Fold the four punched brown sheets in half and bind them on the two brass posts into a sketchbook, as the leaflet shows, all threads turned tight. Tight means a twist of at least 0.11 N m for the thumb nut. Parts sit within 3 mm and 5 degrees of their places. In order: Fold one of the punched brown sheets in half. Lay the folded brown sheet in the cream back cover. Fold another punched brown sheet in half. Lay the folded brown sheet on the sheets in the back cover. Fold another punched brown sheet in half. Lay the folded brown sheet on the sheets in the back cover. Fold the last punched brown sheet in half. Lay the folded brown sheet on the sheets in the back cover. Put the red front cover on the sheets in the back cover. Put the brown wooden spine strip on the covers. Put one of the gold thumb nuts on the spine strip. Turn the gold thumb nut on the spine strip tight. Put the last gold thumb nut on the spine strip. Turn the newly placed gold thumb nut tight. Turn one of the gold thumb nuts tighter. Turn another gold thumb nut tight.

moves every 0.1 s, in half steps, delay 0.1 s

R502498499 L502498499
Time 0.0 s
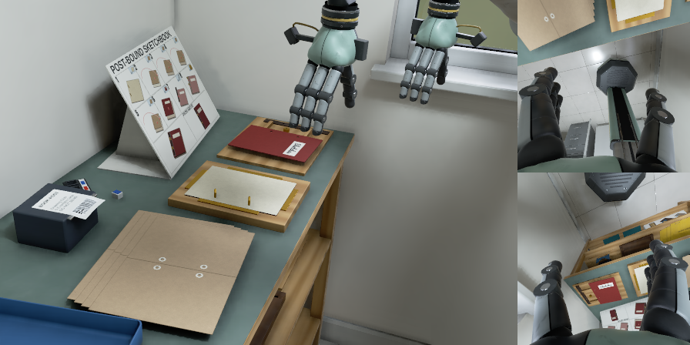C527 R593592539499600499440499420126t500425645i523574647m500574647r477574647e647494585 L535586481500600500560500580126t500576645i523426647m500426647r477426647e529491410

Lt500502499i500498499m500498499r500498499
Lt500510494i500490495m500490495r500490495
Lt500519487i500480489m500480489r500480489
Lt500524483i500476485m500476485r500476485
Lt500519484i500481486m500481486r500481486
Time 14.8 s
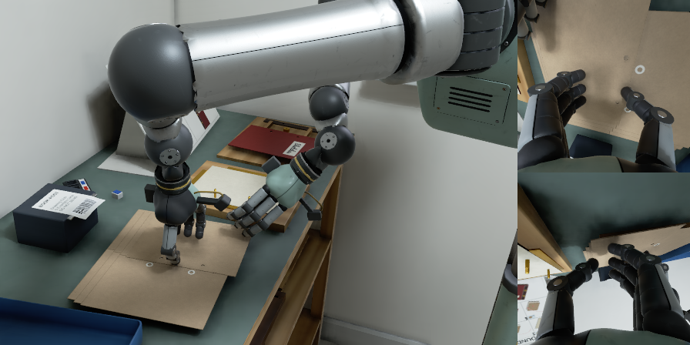C527 R498649489428569495493485401014t500483645i523515647m500515647r477515647e547557564 L471651469505597523478523405052t500535644i523465646m500465646r477465647e477544389

Lt500503501
Lt500504502
hold
Lt500505503
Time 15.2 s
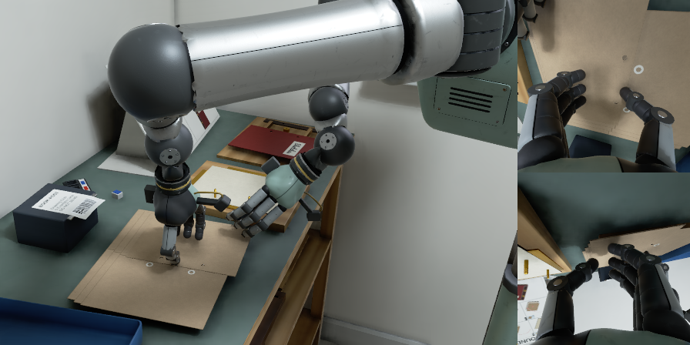C527 R498649489428569495493485401014t500483645i523515647m500515647r477515647e547557564 L471651469505598521479522405051t500534643i523465646m500465646r477465647e477544390

Lt500506503
R499500503
Lt500507503
hold
Lt500507503
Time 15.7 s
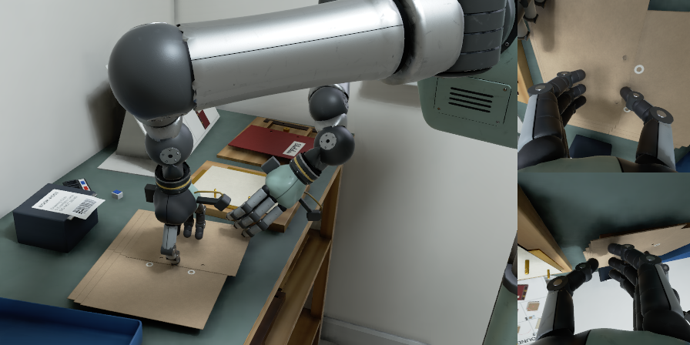C527 R498649489428569495493485401014t500483645i523515647m500515647r477515647e547557564 L471651469504598521479522405052t500535645i523465646m500465646r477465647e477544390

Lt500508502
L505512504t500511502i500497501m500497501r500497500
L505498509t500516501i500493501m500493501r500494500
L507486512t500520500i500491500m500491500r500491500
L506478510t500523499i500489500m500489500r500489500
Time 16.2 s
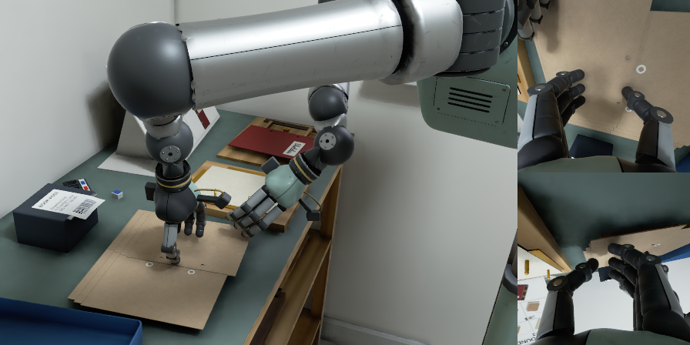C527 R498649489428569495493485401014t500483645i523515647m500515647r477515647e547557564 L471650471505597522478522405059t500539646i523462647m500462647r477463647e476544390

L506478510501500502500t500514499i500489500m500489500r500488500
L508486509497500504500t500506499i500488500m500488500r500488500
L506496510496500505500t500504500i500488500m500488500r500489500
L503500510496500505500t500506500i500488500m500488500r500489500
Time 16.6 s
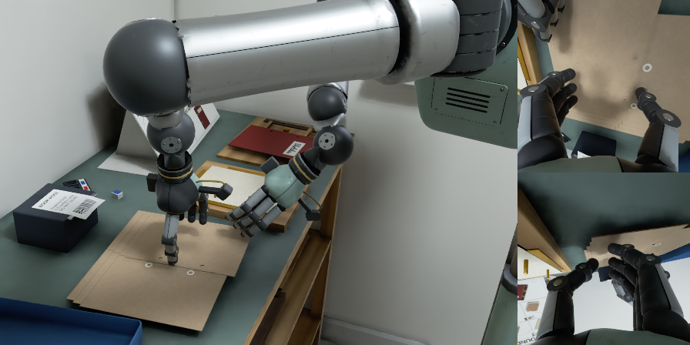C527 R498649489428569495493485401014t500483645i523515647m500515647r477515647e547557564 L472647473504598522478522405094t500559645i523447647m500447647r477447647e476543392

L502500508494500506500t500509500i500489500m500489500r500489500
L505500509494500506500t500509500i500489499m500489499r500489499
L507500508494500506500t500512499i500489499m500489499r500489499
L506502506494500506500t500510499i500490498m500490498r500489498
